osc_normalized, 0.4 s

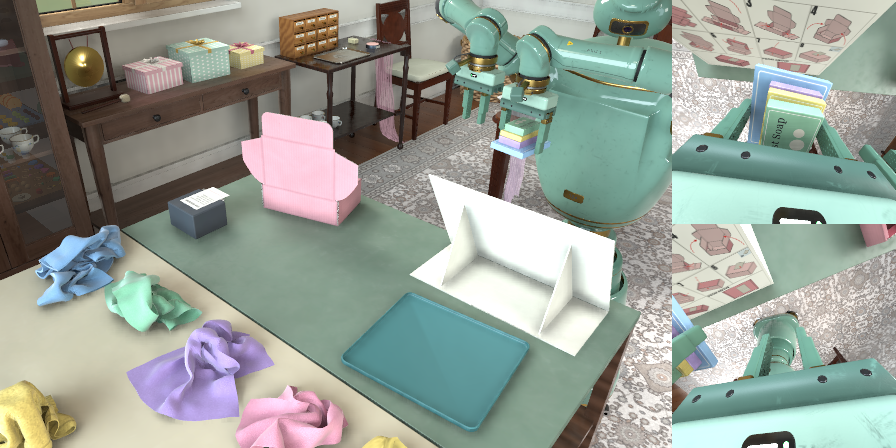R 450 -160 1126, -1 -1 -100, 0 -100 1, 34. L 481 -2 1118, 0 0 -100, 0 -100 0, 84. Base. Camera 1583 648 1625, -55 -65 -52, -76 64 1

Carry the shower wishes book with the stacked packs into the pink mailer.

[0.000, 0.000, 0.000, 0.000, 0.000, 0.000, 0.38, 0.000, 0.000, 0.000, 0.000, 0.000, 0.000, -0.35, 0.008, -0.658, 0.092]
